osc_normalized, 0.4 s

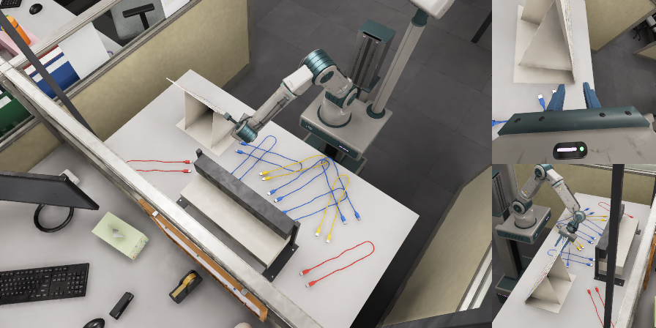R 448 -274 178, -41 -56 -72, -87 0 50, 35. Base. Camera 1088 348 1431, -35 -33 -88, -63 77 -4

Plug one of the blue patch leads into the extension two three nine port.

[-0.007, -0.196, -0.040, -0.007, -0.013, -0.004, 0.36, 0.000, 0.000, 0.000]
